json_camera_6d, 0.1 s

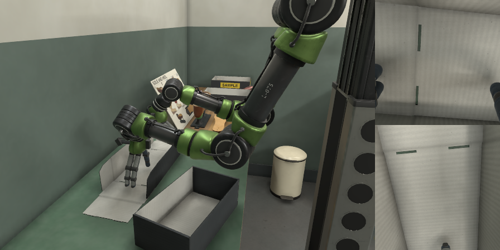R -125 68 1207, -1 94 34, 96 10 -26, 126, tips 0 -104 126, 12 103 128, -12 103 128. L -173 171 1050, -4 94 35, 28 -33 90, 126, tips 0 75 145, 12 -74 147, -12 -74 147. Base. Camera 552, 0 -94 -34
{"right": {"position": [-0.125, 0.068, 1.207], "rotation": [0.282, -0.323, 0.903, 0.959, 0.101, -0.264], "gripper": 0.126, "thumb": [0.000, -0.104, 0.126], "index": [0.012, 0.103, 0.128], "middle": [-0.012, 0.103, 0.128]}, "left": {"position": [-0.173, 0.171, 1.050], "rotation": [-0.959, -0.132, 0.252, 0.282, -0.326, 0.902], "gripper": 0.126, "thumb": [0.000, 0.075, 0.145], "index": [0.012, -0.074, 0.147], "middle": [-0.012, -0.074, 0.147]}, "base": [0.000, 0.000, 0.000]}

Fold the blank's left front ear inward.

{"right": {"position": [-0.125, 0.069, 1.208], "rotation": [0.282, -0.324, 0.903, 0.960, 0.101, -0.263], "gripper": 0.126, "thumb": [0.000, -0.104, 0.125], "index": [0.012, 0.102, 0.128], "middle": [-0.012, 0.102, 0.129]}, "left": {"position": [-0.173, 0.171, 1.051], "rotation": [-0.958, -0.132, 0.253, 0.283, -0.324, 0.903], "gripper": 0.126, "thumb": [0.000, 0.075, 0.146], "index": [0.012, -0.074, 0.147], "middle": [-0.012, -0.073, 0.147]}, "base": [0.000, 0.000, 0.000]}
